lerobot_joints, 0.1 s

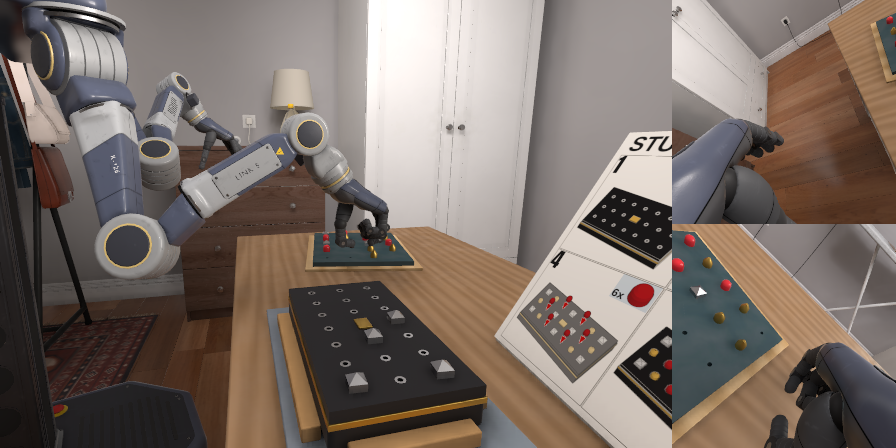R joints 63 30 -43 100 24 -83 -3, 500 -398 60, 0 0 -100, 99 -17 0, 14, tips 17 27 107, 17 67 108, 7 43 74, -10 41 66, -21 39 60. L joints -59 58 65 135 -44 -108 -47, 402 175 194, 0 -1 -100, -100 0 0, 96, tips 15 12 123, 21 -106 124, 4 -106 125, -13 -107 122, -28 -104 102. Torso joints 454. Base. Camera 108 -942 248, 51 83 -21, 85 -52 0
{"right_j1.pos": 63.4, "right_j2.pos": 29.5, "right_j3.pos": -42.8, "right_j4.pos": 100.2, "right_j5.pos": 24.1, "right_j6.pos": -82.8, "right_j7.pos": -2.6, "right_grip.pos": 14, "right_thumb_x.pos": 17.3, "right_thumb_y.pos": 26.7, "right_thumb_z.pos": 106.6, "right_index_x.pos": 17.1, "right_index_y.pos": 67.4, "right_index_z.pos": 108.2, "right_middle_x.pos": 6.6, "right_middle_y.pos": 43.2, "right_middle_z.pos": 74.0, "right_ring_x.pos": -9.7, "right_ring_y.pos": 40.6, "right_ring_z.pos": 65.9, "right_little_x.pos": -21.3, "right_little_y.pos": 38.7, "right_little_z.pos": 59.8, "left_j1.pos": -58.6, "left_j2.pos": 58.4, "left_j3.pos": 64.9, "left_j4.pos": 134.5, "left_j5.pos": -44.4, "left_j6.pos": -108.0, "left_j7.pos": -47.1, "left_grip.pos": 100, "left_thumb_x.pos": 15.1, "left_thumb_y.pos": 12.0, "left_thumb_z.pos": 123.1, "left_index_x.pos": 21.1, "left_index_y.pos": -105.7, "left_index_z.pos": 124.2, "left_middle_x.pos": 4.0, "left_middle_y.pos": -106.2, "left_middle_z.pos": 125.3, "left_ring_x.pos": -12.5, "left_ring_y.pos": -106.9, "left_ring_z.pos": 121.5, "left_little_x.pos": -28.1, "left_little_y.pos": -104.4, "left_little_z.pos": 102.2, "t1.pos": 454.4, "forward.pos": 0.0, "left.pos": 0.0, "turn_left.pos": 0.0}

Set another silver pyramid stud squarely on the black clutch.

{"right_j1.pos": 56.2, "right_j2.pos": 29.3, "right_j3.pos": -44.6, "right_j4.pos": 99.7, "right_j5.pos": 19.7, "right_j6.pos": -81.7, "right_j7.pos": 4.3, "right_grip.pos": 14, "right_thumb_x.pos": 17.8, "right_thumb_y.pos": 26.4, "right_thumb_z.pos": 106.4, "right_index_x.pos": 17.0, "right_index_y.pos": 67.5, "right_index_z.pos": 108.1, "right_middle_x.pos": 6.6, "right_middle_y.pos": 43.2, "right_middle_z.pos": 74.1, "right_ring_x.pos": -9.7, "right_ring_y.pos": 40.6, "right_ring_z.pos": 65.1, "right_little_x.pos": -21.1, "right_little_y.pos": 38.6, "right_little_z.pos": 59.8, "left_j1.pos": -58.7, "left_j2.pos": 58.4, "left_j3.pos": 64.9, "left_j4.pos": 134.5, "left_j5.pos": -44.4, "left_j6.pos": -108.0, "left_j7.pos": -47.1, "left_grip.pos": 100, "left_thumb_x.pos": 15.1, "left_thumb_y.pos": 12.0, "left_thumb_z.pos": 123.1, "left_index_x.pos": 21.1, "left_index_y.pos": -105.7, "left_index_z.pos": 124.2, "left_middle_x.pos": 4.0, "left_middle_y.pos": -106.2, "left_middle_z.pos": 125.3, "left_ring_x.pos": -12.5, "left_ring_y.pos": -106.9, "left_ring_z.pos": 121.5, "left_little_x.pos": -28.1, "left_little_y.pos": -104.4, "left_little_z.pos": 102.2, "t1.pos": 454.4, "forward.pos": 0.1, "left.pos": -0.2, "turn_left.pos": 0.0}
